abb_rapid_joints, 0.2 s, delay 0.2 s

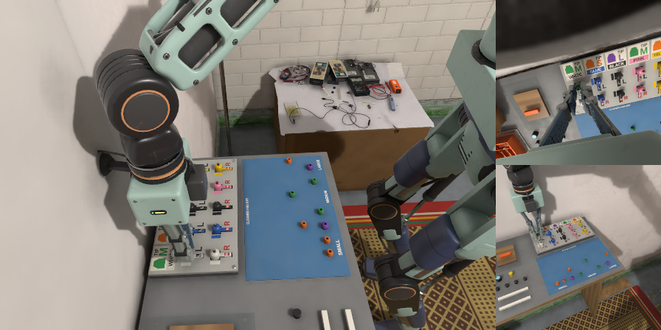R joints -31 60 3 64 -4 56 26, 567 342 46, 1 0 -100, 16 -99 1, 11. Torso joints 407. Base. Camera 416 611 514, 11 -69 -72, -99 -13 -4
MoveAbsJ [-31.0,59.8,3.1,64.3,-3.7,56.1,25.6], vmax, fine, tool0;
g_MoveTo 11.2;
Set_torso [407.3];
Set_base [0.0,0.0,0.0];

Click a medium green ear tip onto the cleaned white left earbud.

MoveAbsJ [-31.0,59.4,3.1,64.7,-3.7,56.0,25.6], vmax, fine, tool0;
g_MoveTo 26.5;
